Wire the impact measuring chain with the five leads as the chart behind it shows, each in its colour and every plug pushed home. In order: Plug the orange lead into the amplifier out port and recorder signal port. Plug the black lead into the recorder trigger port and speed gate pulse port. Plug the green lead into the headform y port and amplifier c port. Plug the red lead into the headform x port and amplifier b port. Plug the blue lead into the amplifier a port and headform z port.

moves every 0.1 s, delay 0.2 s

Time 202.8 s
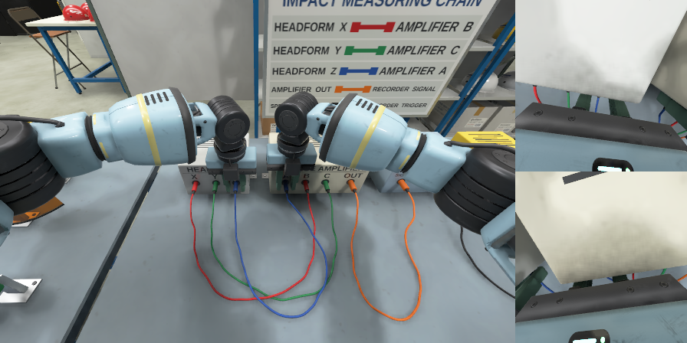C543 R522608345500600500600500503028e581554296 L486607345500600508600500501028e423544297 E500544

R505472481 L495472481e486480496
R511470475500501500500 L489471474500499500500
R521476468500505500500 L478476468499496500500
R530485463500508500500e541495486 L468485463498493500500
R536492462500510500500e546496481 L462492462498491500500
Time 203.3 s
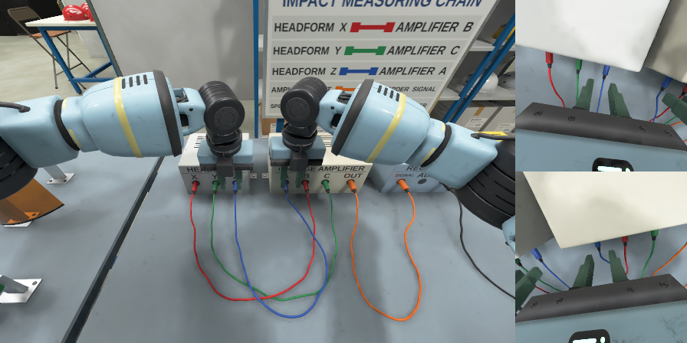C543 R525596336500600500600500501028e591550294 L483595335500600508600500502028e413536294 E500544

R539495461499510500500 L460496462498491500500
R539496461499509500500 L459497462498492499500
R539496462499509499500 L459496462497492499500
R539496462499509499500 L459496462497491500500e459498469
R539496461499510500500 L459497462498491500500
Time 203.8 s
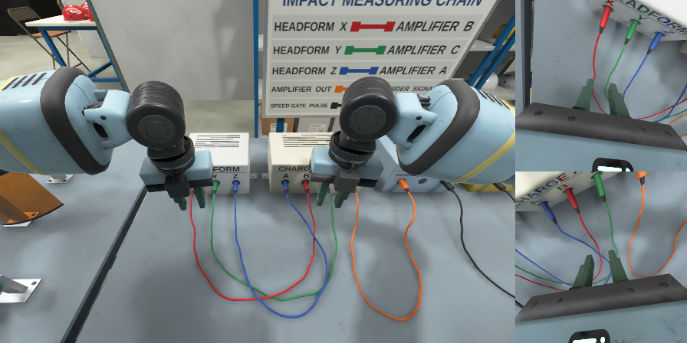C543 R544591315499600501599501484028e615548281 L462591315500600506599499517028e389535282 E500544

R539496461499510500500 L460497462498491500500
R539497461499509500500 L460497462498492500500
R538496462499509500500 L459496462498492500500
R537496463499509500500 L460497463498492500500
R532497468499508499500 L466498469498493500500
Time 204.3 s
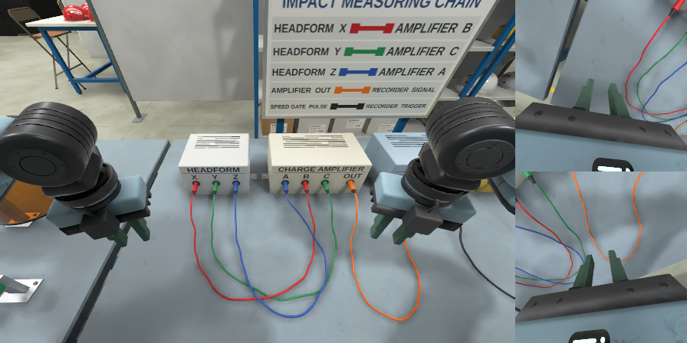C543 R565590294500600501595501467028e635548259 L441590295500600503595499532028e368537260 E500544

R525498475499506499500 L474498476498494500500
R514500487499504500500 L485499487
R505500496
hold
L500500500
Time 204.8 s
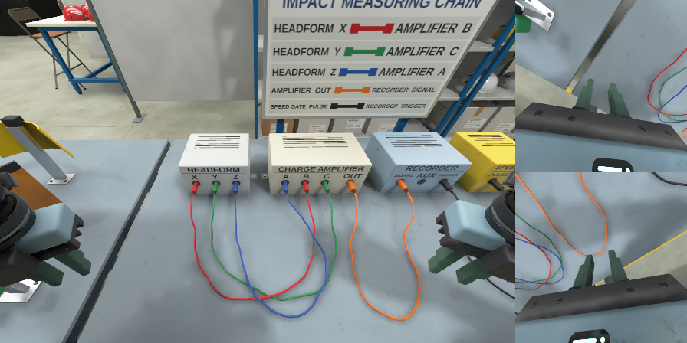C543 R577588282500600500590501457028e643546243 L427588282500600501591499541028e360539245 E500544

L500500499
hold
hold
hold
hold
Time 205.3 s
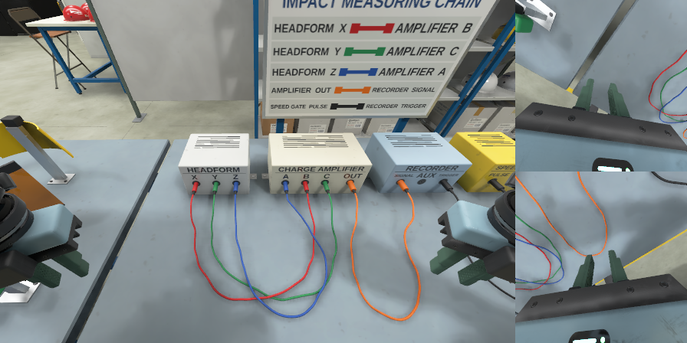C543 R577588282500600500590500457028e643546243 L427588282500600501591500541028e360539244 E500544

hold
hold
hold
hold
hold
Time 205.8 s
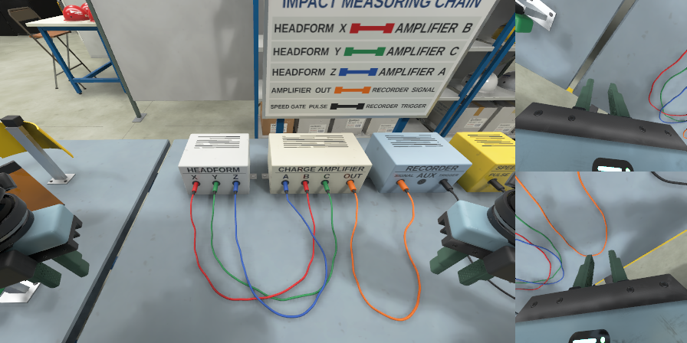C543 R577588282500600500590500457028e643546243 L427588282500600500591500541028e360539244 E500544

hold
hold
hold
hold
hold
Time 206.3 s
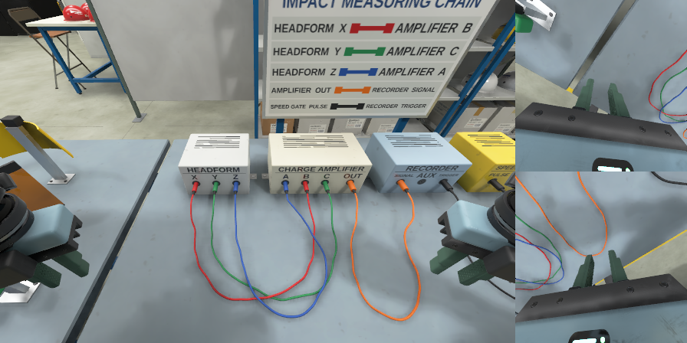C543 R577588282500600500590500457028e643546243 L427588282500600500591500541028e360539244 E500544

done
